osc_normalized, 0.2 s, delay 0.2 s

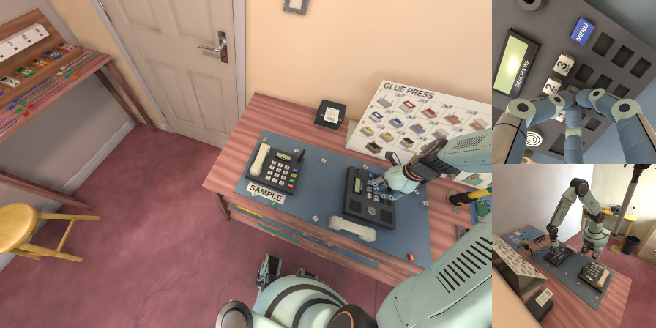R 450 -148 865, 0 -1 -100, 2 -100 1, 6, tips 0 -10 147, 10 6 147, -10 5 147. Base. Camera 32 235 1508, 45 18 -88, 38 -92 0

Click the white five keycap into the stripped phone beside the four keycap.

[0.000, -0.001, 0.010, 0.000, 0.000, 0.000, 1.00, 0.000, 0.000, 0.000, 0.000, 0.000, 0.000, 0.000, 0.000, 0.000, 0.000, 0.000, 0.000]
